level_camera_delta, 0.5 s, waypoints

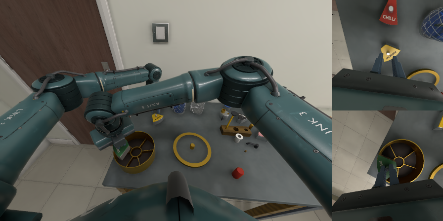R -167 377 232, -12 98 17, 79 -1 61, 10. L -57 413 456, 0 100 0, 98 0 -22, 26. Base. Camera 1205, 0 67 74, 100 0 0

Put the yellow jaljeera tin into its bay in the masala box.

R500513490500499500490 L501530501 B500500500
